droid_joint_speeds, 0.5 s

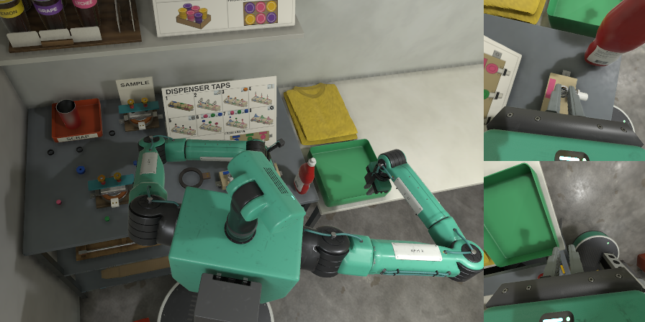R joints 68 85 -75 116 -94 85 -77, 452 -479 167, -1 1 -100, -95 -30 0, 17. L joints 60 17 -80 105 -134 71 21, 526 -107 92, 30 -42 -86, -89 -45 -9, 13. Torso joints 727. Base. Camera -324 30 1453, 53 -1 -85, 15 -98 10

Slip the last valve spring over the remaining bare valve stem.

[0.00, 0.00, 0.00, 0.00, 0.00, 0.00, 0.00, 0.85, -0.03, 0.00, -0.02, -0.02, -0.03, -0.03, -0.01, 0.91, 0.000, 0.000, 0.000, 0.000]
